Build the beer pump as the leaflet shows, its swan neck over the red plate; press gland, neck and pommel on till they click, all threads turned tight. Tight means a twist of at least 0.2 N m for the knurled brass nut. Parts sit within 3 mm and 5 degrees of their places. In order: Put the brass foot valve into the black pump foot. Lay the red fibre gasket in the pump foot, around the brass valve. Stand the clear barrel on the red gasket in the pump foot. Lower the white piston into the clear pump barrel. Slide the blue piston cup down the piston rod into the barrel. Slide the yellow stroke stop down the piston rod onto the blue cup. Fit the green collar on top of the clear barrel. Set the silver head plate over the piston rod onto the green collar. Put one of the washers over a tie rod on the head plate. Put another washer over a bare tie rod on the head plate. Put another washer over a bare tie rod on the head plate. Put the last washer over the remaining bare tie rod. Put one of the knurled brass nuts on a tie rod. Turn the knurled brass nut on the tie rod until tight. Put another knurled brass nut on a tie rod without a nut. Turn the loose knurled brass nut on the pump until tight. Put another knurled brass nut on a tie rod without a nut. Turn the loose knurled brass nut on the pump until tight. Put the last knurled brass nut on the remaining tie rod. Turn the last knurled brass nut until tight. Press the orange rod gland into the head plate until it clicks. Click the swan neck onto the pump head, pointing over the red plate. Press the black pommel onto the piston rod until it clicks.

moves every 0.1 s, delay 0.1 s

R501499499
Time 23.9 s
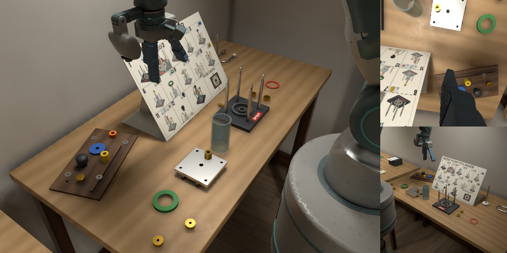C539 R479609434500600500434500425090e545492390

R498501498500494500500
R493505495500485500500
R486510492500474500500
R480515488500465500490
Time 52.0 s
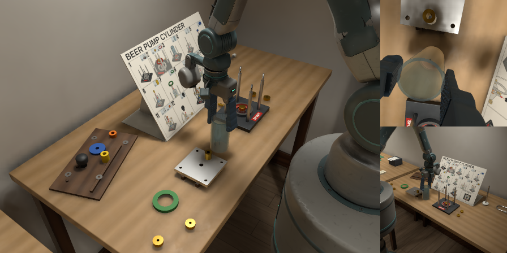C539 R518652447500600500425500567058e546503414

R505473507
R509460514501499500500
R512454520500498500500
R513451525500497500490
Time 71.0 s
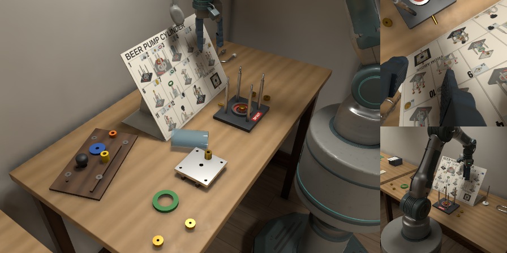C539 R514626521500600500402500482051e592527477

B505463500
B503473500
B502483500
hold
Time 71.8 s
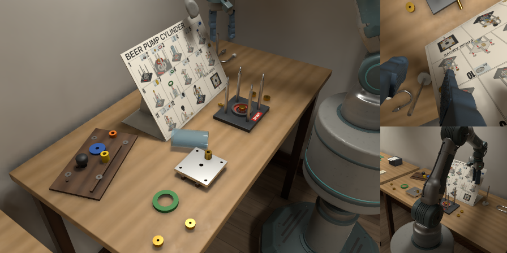C539 R523625533500600500402500482051e599527488

R504493510500497500500
R507486522500493500500
R511480536500490500500
R514477544500487500500
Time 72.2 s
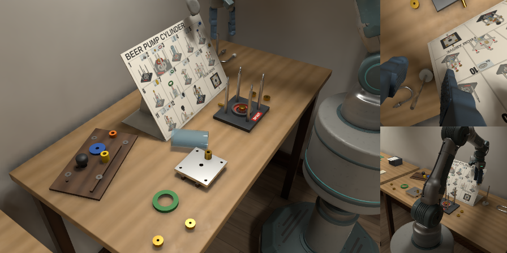C539 R524622539500600500403500476051e600527491

R516476548500486500500
R516477549500485500500
R516479550500485500500
R515482552500485500500
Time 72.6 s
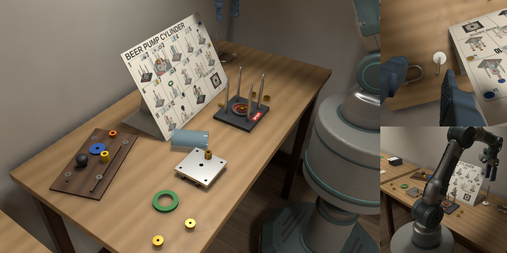C539 R530612560500600500410500456051e600530500

R515484552501485500500
R516486552501485500500
R516488552501484500500
R516491553501484500500
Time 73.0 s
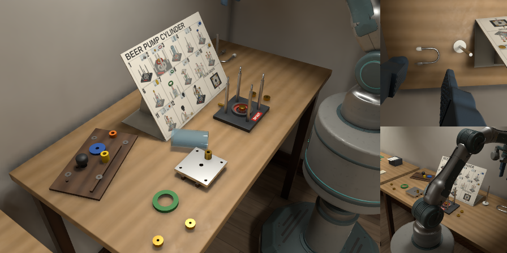C539 R536606582500600500422500437051e599538513

R516494553501484500500
R515497550500485500500
R512499541500488500500
R509500529501491500500
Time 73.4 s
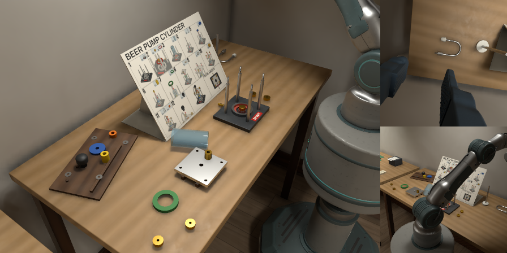C539 R543604604499600499438499421051e596553529

R505499514
hold
R500498498501500499500
R500499498
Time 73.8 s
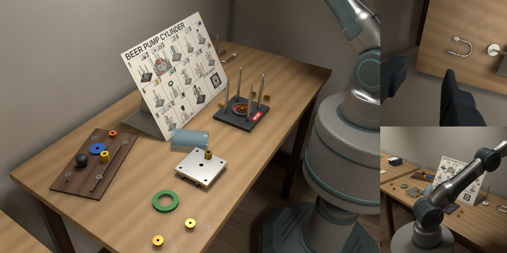C539 R544604610500600500443500418051e596557532

R500500498500500500500
hold
R500498497500499500500
R497497494500492500500
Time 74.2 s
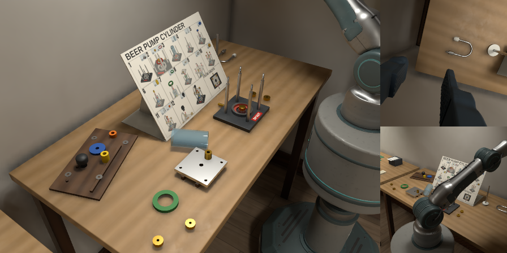C539 R544605610500600500443500418051e596557532

R494496489500484500500
R491495484500475500500
R488495480500468500500
R486497478500464500500
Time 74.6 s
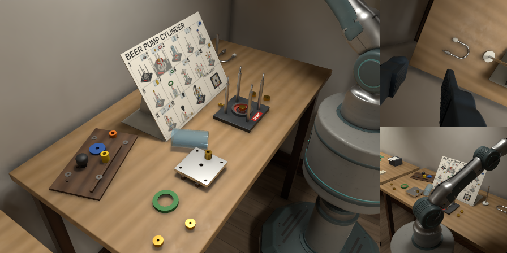C539 R541603606500600500467500405051e595554528

R486499477500464500500
R487500478500464500500
R488501480500466501500
R490502483500472501500
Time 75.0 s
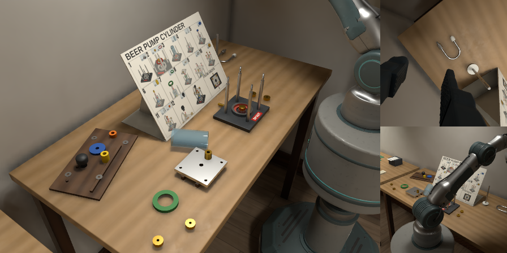C539 R535603597500600500520500402051e594549522

R493502487500480500500
R497500493500490500500
R499499497500497500500
R501499499
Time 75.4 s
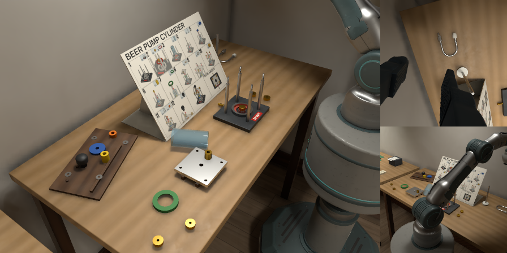C539 R533604593500600500543500410051e593547520

hold
R501499497
R504501487500501502500
R508502474501502503500
R512503459501504504500
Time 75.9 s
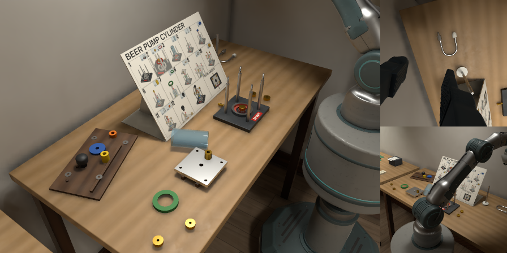C539 R533606590498600500542500409051e597541515

R513505449501505505500
R512508445501505506500
R510509444500505506503
R509510444500506506500
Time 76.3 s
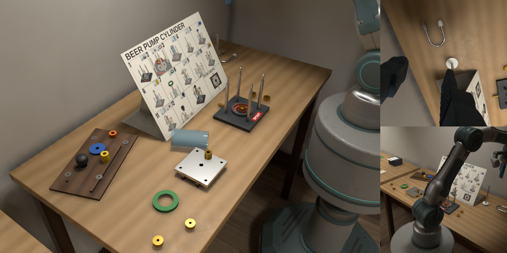C539 R538608570491600502535505407051e609526497

R507510444499506507506
R505509444499506507500
R503509444499505506500
R501510444499505506500
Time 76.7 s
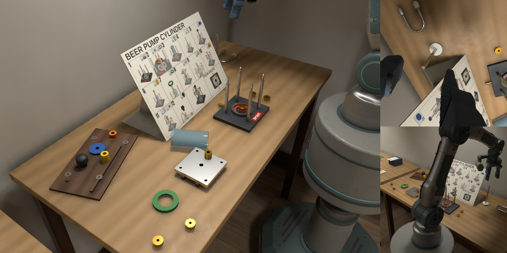C539 R541613547481598503526508404057e620518482

R499510443499505507505
R497509444499506507500
R495509444499506507500
R493510444498505507500
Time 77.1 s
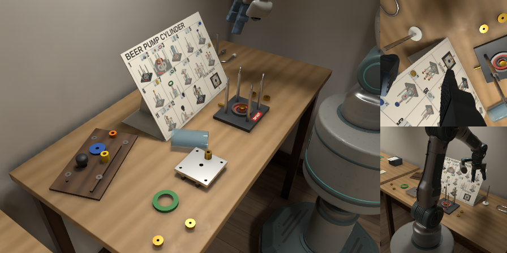C539 R540618523472596505517510402062e629515470

R490510444498505507505
R487509446498505507500
R485509446498505507500
R483509446498505507500
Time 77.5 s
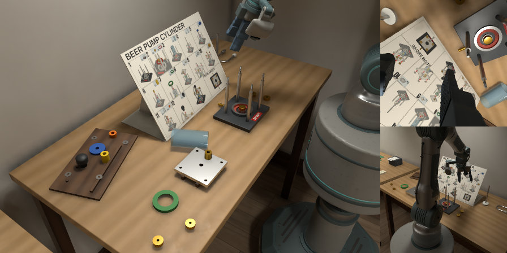C539 R535622500463593506509510401067e635514465

R481510447498505508505
R479510448498504508500
R477509448498504507500
R475510449498504507500
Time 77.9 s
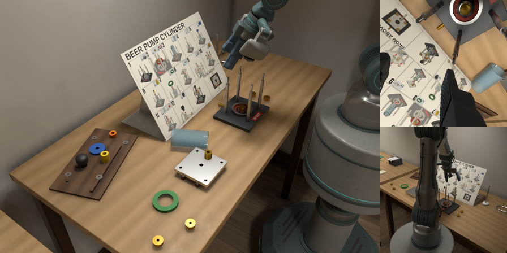C539 R527627479454589508500509400072e632514463

R473511451497504507500
R474515456497504507500
R476518462498503506500
R479521466498503505500
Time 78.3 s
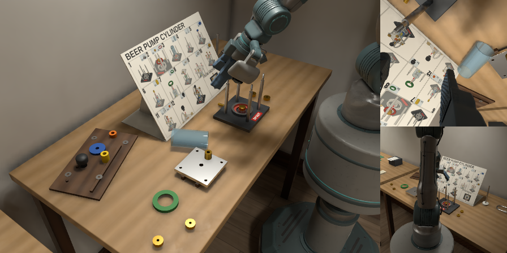C539 R517633459447584509493506400072e620516460

R480523470498503505500
R481525473498502505500
R479527472498502505500
R477528470498503505500
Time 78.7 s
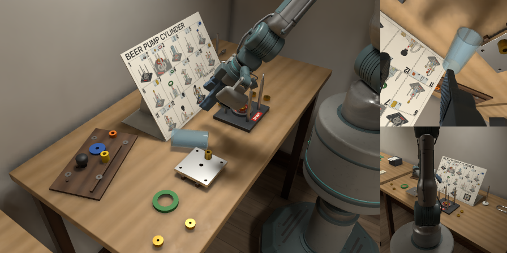C539 R508643447442581509489503401072e605521453

R478526472498503505500
R482519479498502504500
R489510488499501503500
hold
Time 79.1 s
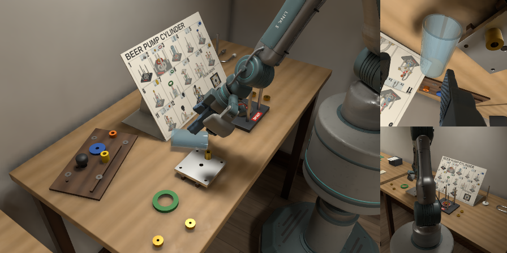C539 R500654436439578509485500401072e593527447

hold
R501498500
hold
R498503501
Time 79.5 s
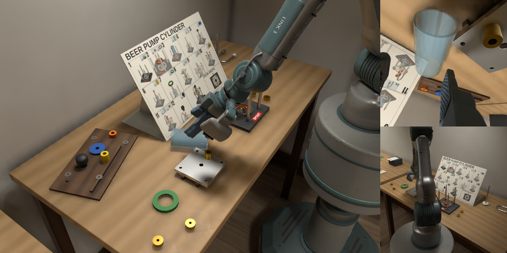C539 R499654436438578509485500401072e593527446

R494509502
R491514502
R491517502
R494516501
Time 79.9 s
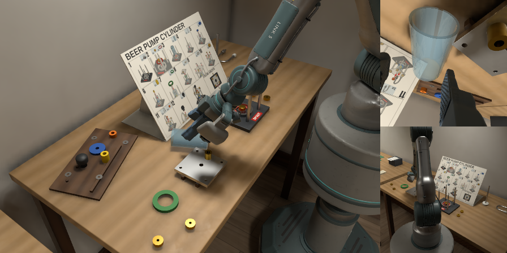C539 R496659436438578509485500401072e587531446

R497515501
R500513501
R501512500
R502508500
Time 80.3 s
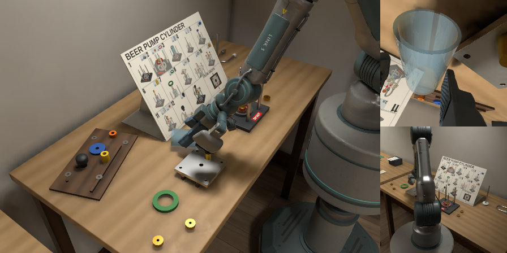C539 R494666436438578509485500401072e582535444

hold
hold
R501498500500500500479
hold
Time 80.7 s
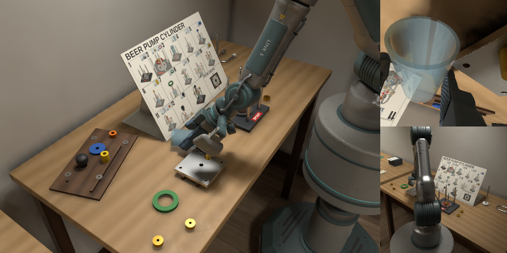C539 R494668436438578509485500401072e581536444

hold
hold
hold
hold
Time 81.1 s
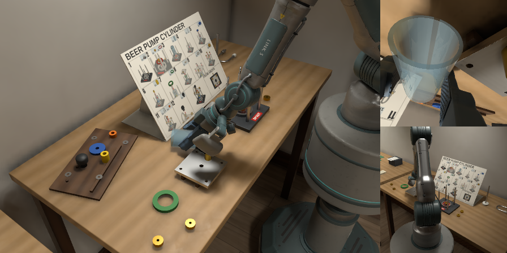C539 R494668436438578510485500401057e581536444

hold
R502499500500500500490
R502499501
hold
hold
R501499501
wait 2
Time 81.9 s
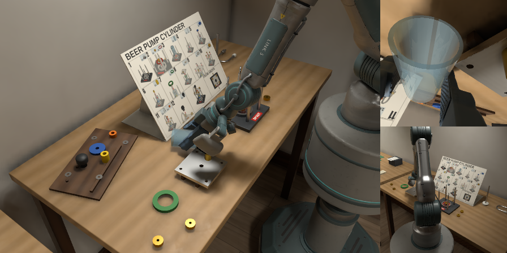C539 R494668437438578510485500401057e581535444

hold
R501486500
R503474500499500499500
R507474500499500496500
R510482500500500494500
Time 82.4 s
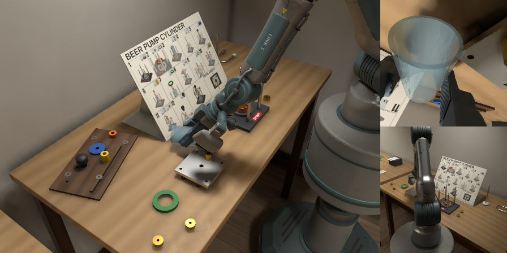C539 R495661437439579509485500401057e587531446

R510487498500500492500
R511488497499500492500
R511489498499500491500
R513493499499499490500
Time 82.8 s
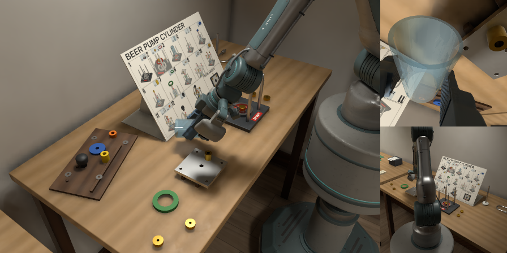C539 R499656436448585509485501401057e592528448

R514497498499499488500
R514498498499499488500
R515498498498500487500
R515497498498500488500
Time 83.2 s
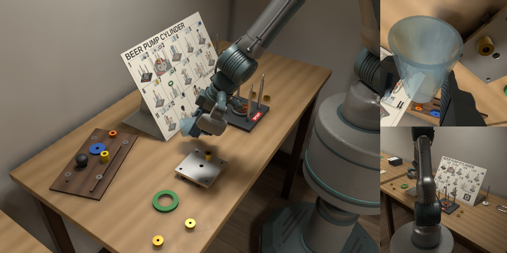C539 R504655435462592507486502401057e592527449

R515496498499499488500
R517497499499499484500
R527499500497500472500
R534501502495499461500
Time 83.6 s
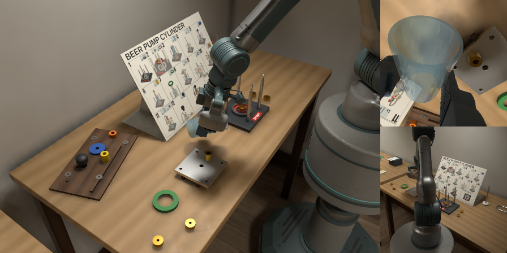C539 R511654435483598505487503401057e589529450

R535501504494498455500
R531501507494499454500
R525501511494499455500
R519502514495499458500
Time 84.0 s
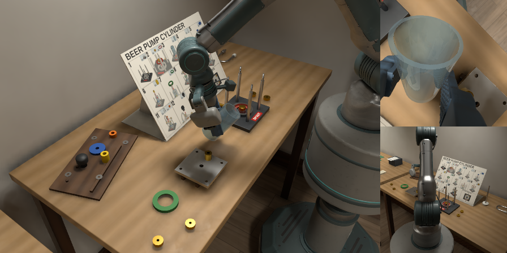C539 R523655437544590497490502400057e569545451

R513507514496499466500
R509509511497500477500
R506506506499500488500
R503501503
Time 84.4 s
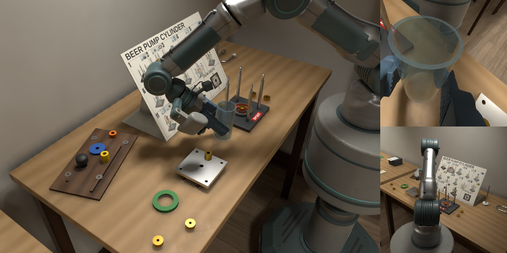C539 R528658441577563493491499400057e555562454

hold
hold
R501504500
R501508500
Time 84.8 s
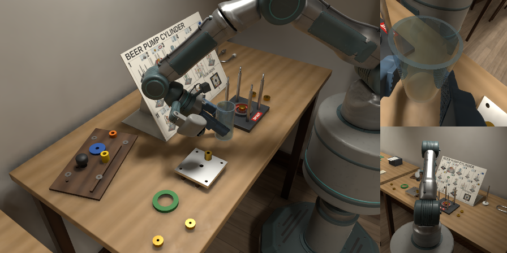C539 R528658442578562493492500400057e554563454

R502510500
R502508500
R502504500
hold
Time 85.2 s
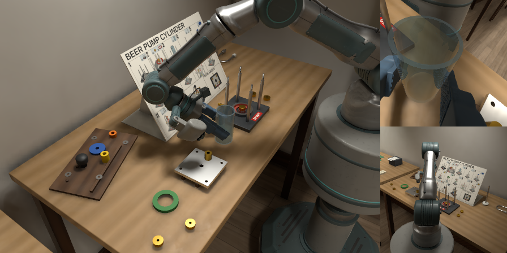C539 R528662442578562493492500400057e553565454

hold
R501499501
R501501501
R501503500
R501503500
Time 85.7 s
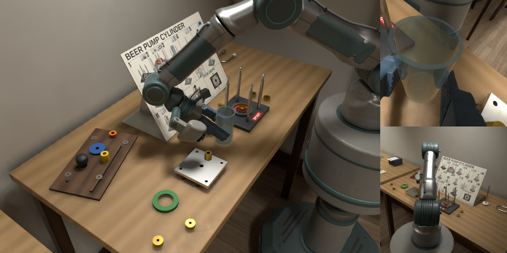C539 R528664442578562493492500400057e553566454

R501503500
R501503500
R501498500
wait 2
R502499500
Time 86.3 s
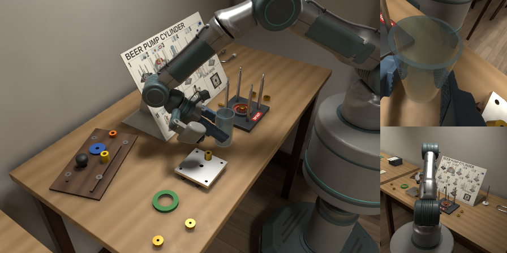C539 R528664442578563493492500400057e553566454

hold
hold
R502499500500500500517
hold
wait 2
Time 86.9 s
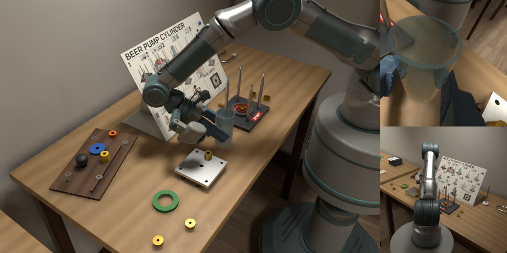C539 R528664442578563493492500400074e553566454

hold
R501498499
R501497498500500501500
R501495497501500506500
R501492499501500512500
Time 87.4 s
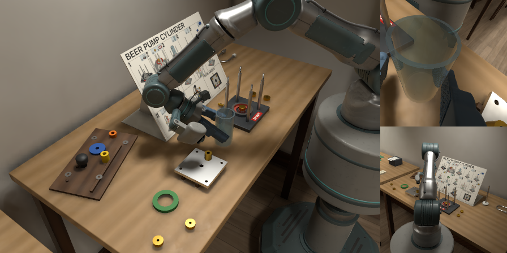C539 R528664441577563493492500400074e554564453

R501491500501500516500
R501491501502500518500
R500491500502500518500
R499491500502500518500
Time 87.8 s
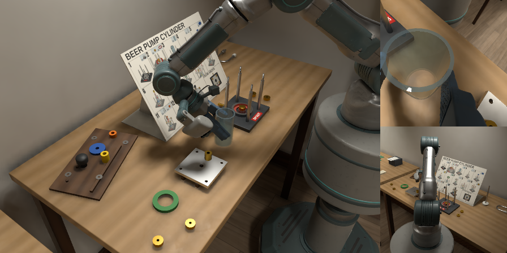C539 R528661441561579495492500400074e564550453

R499491500502500518500
R500491500501500518500
R500490500501500518500
R500490501502500518500
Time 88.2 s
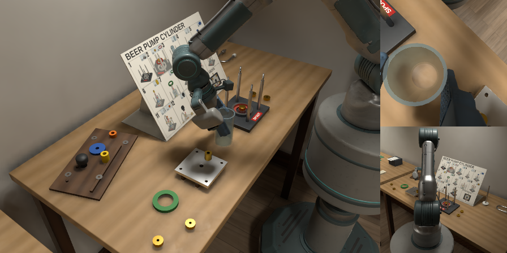C539 R527658441541591497492500400074e574540453

R499490500502500518500
R499490500502500517500
R499490500501500517500
R500490501501500517492
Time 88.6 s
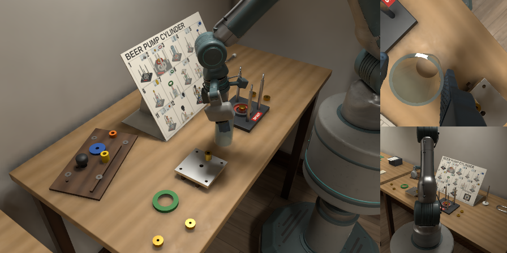C539 R526654441514599499492500400074e590528454

R501492501501500513500
R501495501501500506500
hold
R500499501
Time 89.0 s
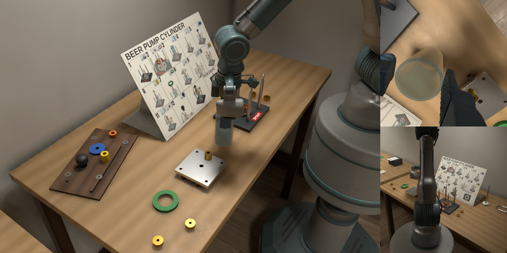C539 R526652441500600500492500400066e596525454

hold
R502499501500500500485
hold
hold
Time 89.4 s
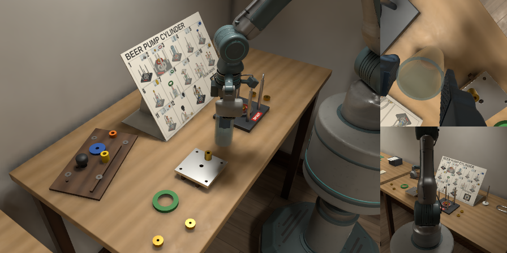C539 R526652442500600500492500400058e596525454

hold
hold
R501499500500500500490
hold
hold
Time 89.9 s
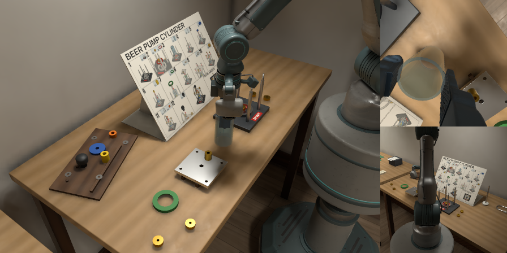C539 R526652442500600500492500400057e596525454

R503487503500501501500
R504474507500503501500
R507460513500505500500
R509453518500507500500
